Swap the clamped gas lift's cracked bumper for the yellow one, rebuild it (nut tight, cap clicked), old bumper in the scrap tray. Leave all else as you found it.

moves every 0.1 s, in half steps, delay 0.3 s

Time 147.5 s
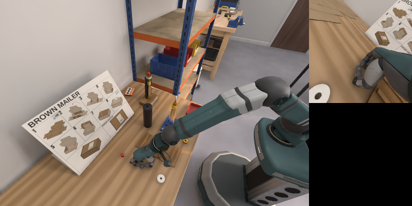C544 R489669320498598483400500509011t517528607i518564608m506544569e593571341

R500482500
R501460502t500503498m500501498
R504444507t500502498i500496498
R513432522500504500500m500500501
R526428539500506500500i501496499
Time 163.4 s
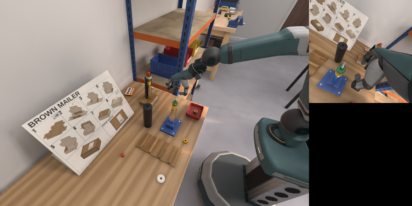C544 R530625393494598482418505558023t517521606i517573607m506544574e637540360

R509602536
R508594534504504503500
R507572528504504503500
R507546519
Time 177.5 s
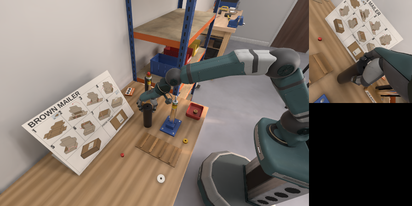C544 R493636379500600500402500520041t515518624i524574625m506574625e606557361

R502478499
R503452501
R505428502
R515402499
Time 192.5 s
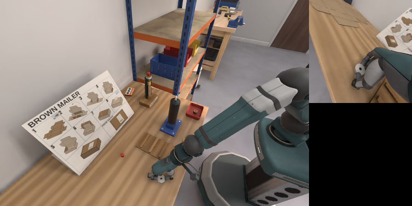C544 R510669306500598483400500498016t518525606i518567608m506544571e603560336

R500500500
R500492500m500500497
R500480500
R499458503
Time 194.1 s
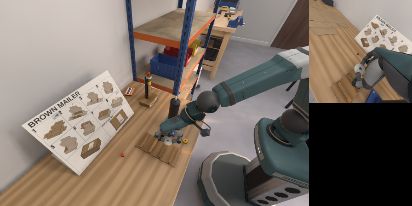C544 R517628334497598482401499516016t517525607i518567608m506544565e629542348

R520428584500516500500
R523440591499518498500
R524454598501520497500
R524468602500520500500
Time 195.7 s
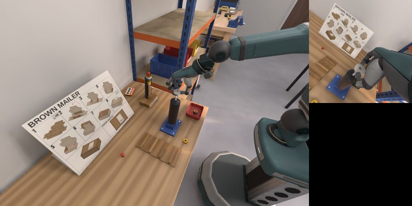C544 R528606377491598484411499545016t517525607i518567608m506544565e644538355

R500524500
R500528500
R500532500
R500528500
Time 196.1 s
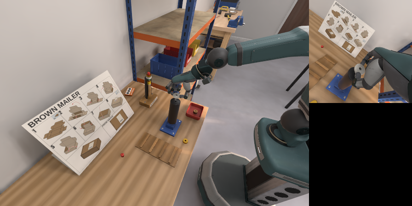C544 R527612377490598485411498545016t517525607i518567608m506544565e643538355

R500520500t500501499i500496498
R500510500t500501500i500499500
Rt500499500i500501500
Rt499496500i500503500
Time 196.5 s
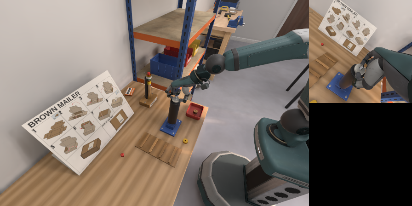C544 R527618377490598485411498545016t517525607i517567608m506544565e641538355

Rt499494500i500505499
Rt498492500i499509499m500500504
Rt499496500i499506500m500500506
Ri499503500m500500506
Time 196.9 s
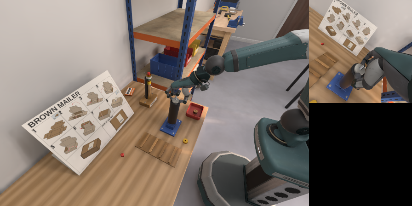C544 R527618377490598485411498545021t517521607i517571608m506544565e641538355

Rm500500505
hold
Rm500500502
hold
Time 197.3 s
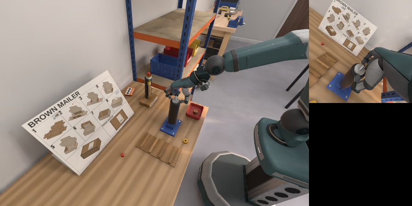C544 R527618377490598485411498545028t516517607i516576608m506544572e641538355

Rm500500501
R500498500
R500490500
R500476500
R500458500
R501446502
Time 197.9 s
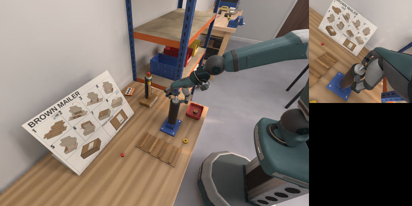C544 R527617377490598485411498545028t516517607i516576608m506544574e641538355

R501452502
R500466500
R500484500
hold
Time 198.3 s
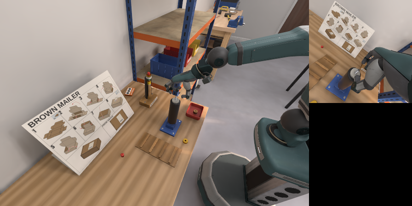C544 R528607377490598485411498545028t516517607i516576608m506544574e644538355

R500500500
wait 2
Rt501499503i500503505m500500504
Rt503491512i501512514m499503522
Rt502481516i503522516m498525542
Rt497476512i505522509m499549542
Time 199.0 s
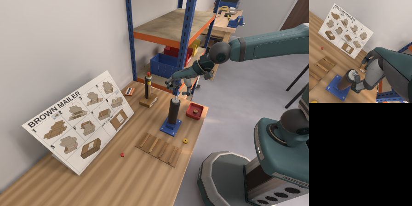C544 R528606377490598485411498545028t516517607i516577608m506543574e644537355

Rt498482505i506511503m501557526
Rt498490500i505506500m502535508
Rt500496499m501518501
Rm501507499
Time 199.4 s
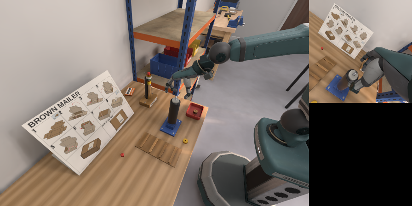C544 R527606377490598485411498545081t516495624i520602625m504578622e644537355

R500496500
R500484500
R501472497t500505501i500495500m500494500
R506470490504494498500t500511501i500488500m500487500
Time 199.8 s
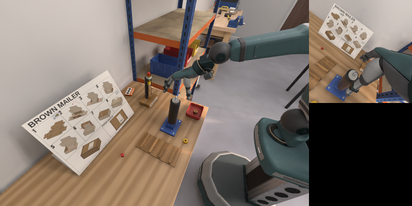C544 R527606377490598485411498545096t516488623i523604625m506606625e644537355

R513474478507486496500t499515501m500487500
R529478454509478496500t499512500i501494498m500488500
R540484433511472495500t500511500i501491499m500488500
R547496423509472496500t500512500i500487500m500488500
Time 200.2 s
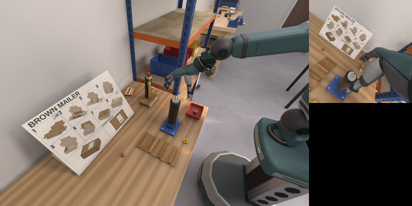C544 R528600376491599486410498543084t516496624i523593627m507597625e646537354

R545514424507474496500t500512500i500487500m500488500
R538544437505478497500t500503500i500499500m500499500
R528570453505482497500t500505500i500498500m500498500
R515588468504486498500t500502500i500497500m500496500
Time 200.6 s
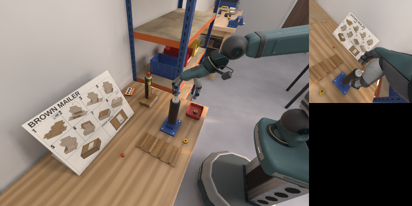C544 R537598363496600492403498525055t515512625i524581625m506582625e656536351

R510594479504490498500t500503500m500495500
R506596486502494499500t500503500i500498500m500499500
R504596491502494499500t500500499m500501500
R503596492502494499500t500504499i500498500m500498500
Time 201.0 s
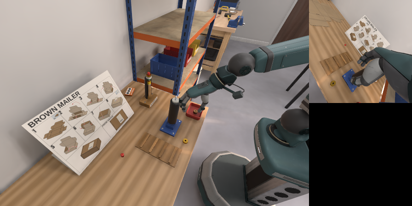C544 R542614355498600496401499513045t515517625i524577625m506577625e656536351

R504596491502494499500t500499500i500499500m500499500
R505596493502494499500t500499500
R505592493503494501500
R504574494503496501500
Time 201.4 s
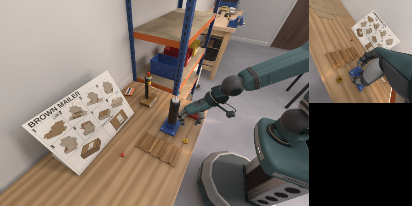C544 R543634353500600498400500508041t515520624i524575625m506575625e647537351

R503550496
R502524499500498500500
R500508500
R500500500500500500500
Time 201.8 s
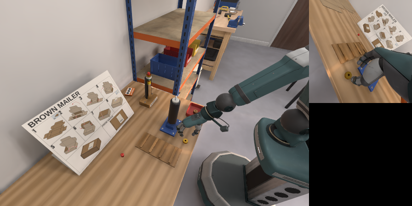C544 R544651352500600500400500505042t515518624i524575625m506575625e637539351

hold
R500502500
R500514500
R500528500
R500540500
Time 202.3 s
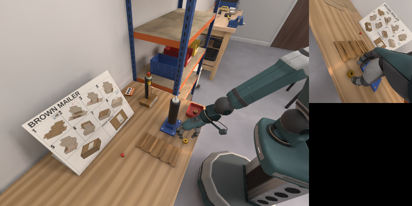C544 R544653351500600500400500505042t515518624i524575625m506575625e636539351

R500544500
R500536500
R500524500
hold
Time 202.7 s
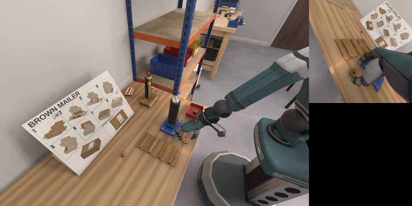C544 R544660351500600500400500505042t515518624i524575625m506575625e631541352

R500504500
hold
R500500500t500504500i500495500m500495500
hold
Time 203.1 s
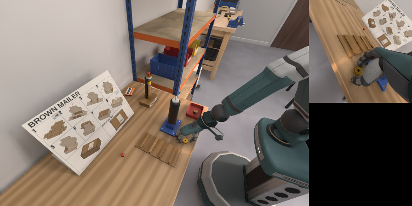C544 R544664351500600500400500505042t515518624i524575625m506575625e628543352

Rt500504500i500495500m500495500
Rt500504500i500495500m500495500
Ri500495500m500495500
Rt500503500i500495500m500495500
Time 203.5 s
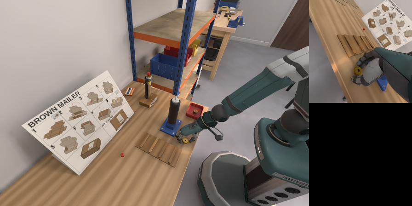C544 R544664351500600500400500505034t515521624i524570625m506571625e628543352

Rt500503500i500495500m500495500
Rt500504500i500495500m500495500
Ri500495500m500495500
Ri500499499m500499499
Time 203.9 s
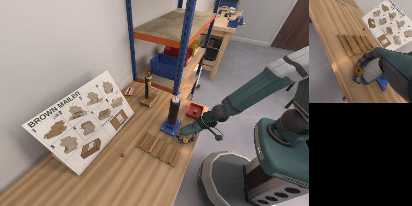C544 R544664351500600500400500505024t515525624i524564625m506564625e628543352

Rt501508498i499498498m500498498
Rt501513497i499496498m500496498
Rt501513497i499495499
Ri499493499m499494498
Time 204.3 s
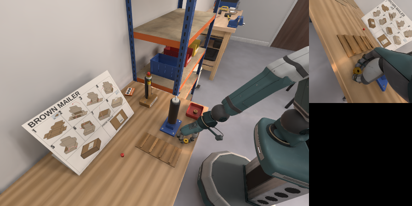C544 R544664351500600500400500505022t515526624i524562625m507563625e628543352

hold
Rm500493498
hold
R500496500
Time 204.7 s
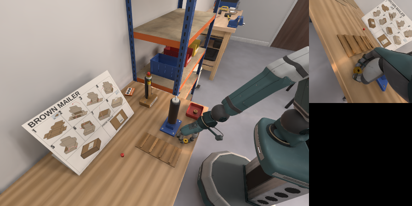C544 R544664351500600500400500505020t515527624i524562626m506563625e628543352

R500486500
R500468500
R500446500
R498424505
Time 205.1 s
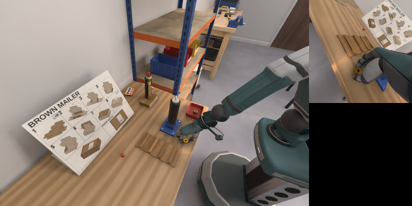C544 R544663351500600500400500505020t515527624i524562626m507562625e629542352

R494406510500502500500
R491396513
R490394516500504500500
R490392516
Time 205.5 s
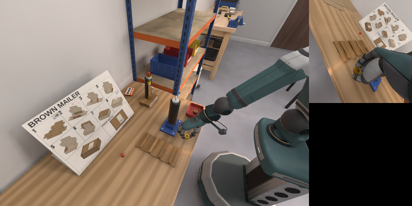C544 R543648352499600500400499505020t515527624i524562626m507562625e640538351

R490392516500504500500
R490394516499504498500
R487396520499504498500
R480402532500506500500
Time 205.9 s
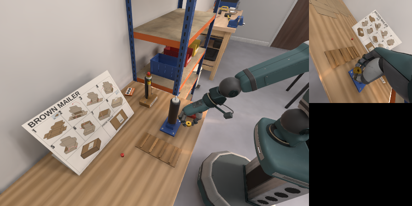C544 R542626355499600500400499508020t515527624i524562626m507562625e651536351

R470414548500510500500
R461436564500512500500
R451460576500514500500
R455480571500514500500
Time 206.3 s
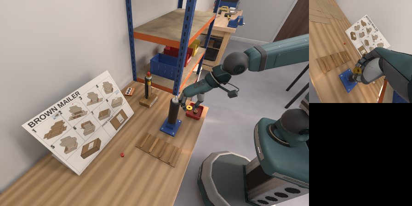C544 R538605362500600500401500513020t515527624i524562626m507562625e653536351

R467494554500510500500
R483498533
R495500516
hold
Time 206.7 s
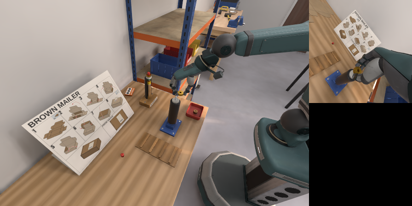C544 R529599375500600499402501522020t515527624i524562626m507562625e644538354

R501500502501500502500
hold
hold
R500512500
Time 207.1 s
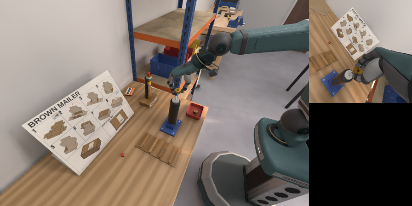C544 R528600377500600500403500522020t515527624i524562626m507562625e643538355

R497524499501500502500
R497530499
R498528501499500503500
R500526500
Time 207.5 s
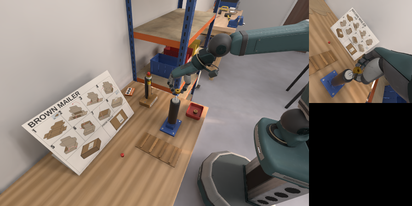C544 R528602377499600500403499522020t515527624i524562626m507562625e642538355

R500522500
R500520500500500500500
R500516500t500509498i499495498m499495498
Rt500503499i500498499m500498499
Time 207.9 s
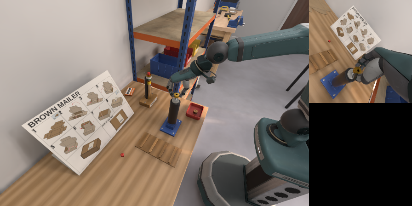C544 R527608377498600500403498523020t515527624i524562626m507562625e642538355

R500502500t500499500i500501500m500501500
Rt500497500i500503500m500503500
Rt500496500i500505500m500505500
Rt500490500i500514500m500513500
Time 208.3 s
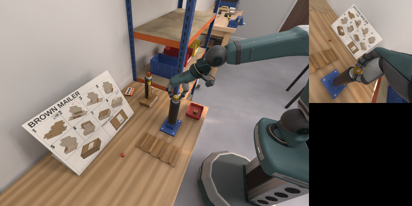C544 R527610377498600500403498523022t515525624i524562625m507563626e641538355

Rt500494500i500511500m500511500
Rt500497500m500506500
hold
hold
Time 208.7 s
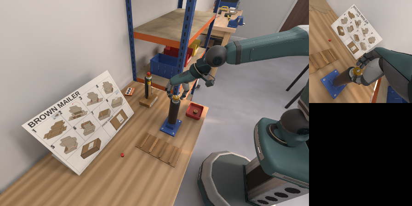C544 R527610377498600500403498523042t515518624i524574626m507574626e641538355

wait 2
R504500500
R511502499
R516502496499500498500
R518500496
R516500496
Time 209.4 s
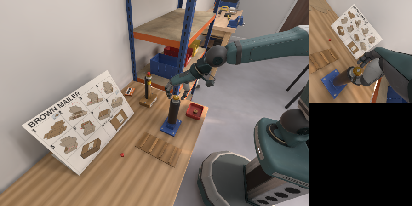C544 R528610377498600500403498523043t515518624i524576625m507576626e642538355

R515500499499500498500
R513500507499502498500i499498500m500498499
R511500517499504498500
R514500524500504500500i498494500m500495499
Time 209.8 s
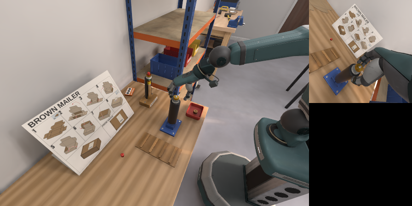C544 R531610376499600500403499523046t515518624i525578626m507579626e645537354

R518502522500504500500i498492499
R523502515499504498500i498489499m500499500
R527502505i499488499m500501500
R528500493i499487498
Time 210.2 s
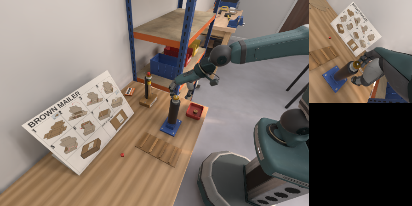C544 R533610380499600500403499525046t515518624i524583626m507575625e646537354

R524500481500496500500i500487498
R512500474
R504500471500494500500i502497500
R498500474500494500500i502504501
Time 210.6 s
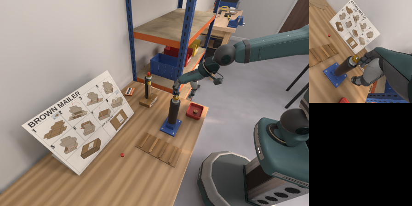C544 R538610380500600500404500526041t515518624i522571624m507575625e650536353

R496500473500494500500i501506501
R492502470499492498500i500506501
R488504468501492497500i500505501
R483506470499492498500m502507502
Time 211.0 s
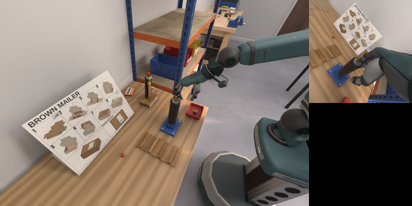C544 R539610375499600500403499523039t515518624i524571625m505573624e652536353

R479506475500494500500i500501500m502510503
R473506482m502512503
R471506490499498498500m501513504
R472506503m500512503
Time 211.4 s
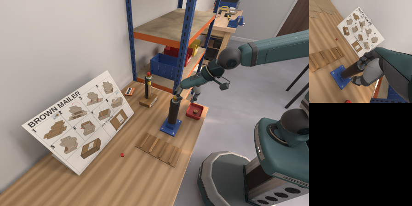C544 R537609370499600500402499519039t515518624i524575625m506568623e650536352

R480504514500502500500m500508501
R492500520500504500500m499500500
R498498523500506500500m499495499
R502500526500506500500m499493499
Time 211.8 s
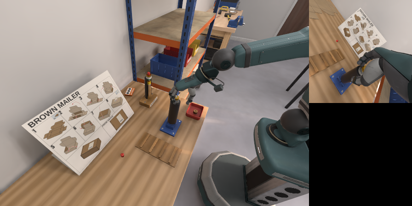C544 R532610370500600500402500518046t515518624i524575625m507582627e646537353

R505500529500506500500m499492498
R510500529500506500500m499491498
R512500528500506500500m499490498
R516500528500506500500i499496500m499490498
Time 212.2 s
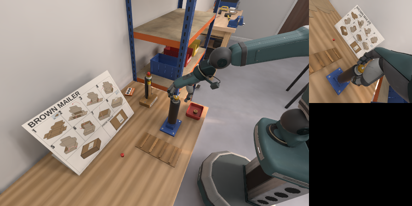C544 R531610375500600500402500522047t515518624i524576625m507582626e645537354

R519500524500506500500i499493500
R523500515i498490499m500499500
R528500506i498488499m500504501
R528500493i499487499
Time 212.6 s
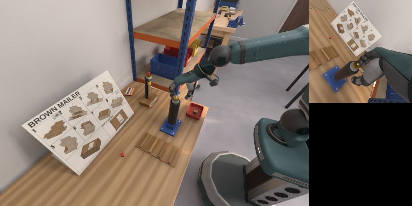C544 R533610380499600500403500526045t515518624i525583626m506571624e646537354

R524500481i500487499
R513500473500494500500
R504500469502492499500
R498500470499492498500i502501500
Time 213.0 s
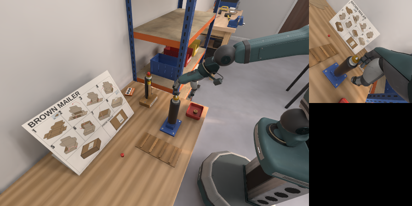C544 R538610380499600500404499527042t515518624i522573625m506575625e650536353

R496502473499494498500i502504500
R493502472500494500500i501506500m501502500
R488504468500492500500i500505501m502504501
R484506468i500504501m502507502
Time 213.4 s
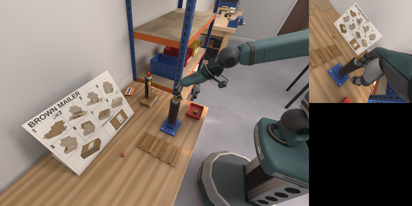C544 R539610375500600500403500523039t515518624i524570625m505572624e651536353

R478506473499494498500m502510503
R472506480m502512503
R471508490499496498500m502513503
R475506504m502514503
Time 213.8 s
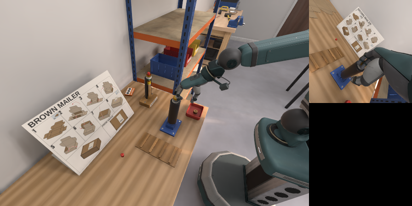C544 R537610370499600500402499519039t515518624i524575625m506568623e650536352

R480504514499502498500m501510502
R492500520500504500500m499502500
R498500523500506500500m498495499
R503500523500506500500m498493499
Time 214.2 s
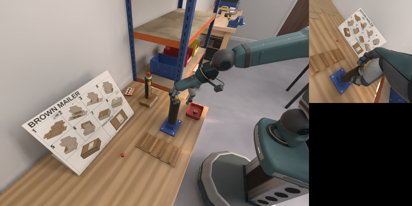C544 R532611370500600500402500518046t515518624i524575626m508582627e645537353

R505500524500506500500m498492499
R507500519m499490498
R505500511m499489498
Rm499489498
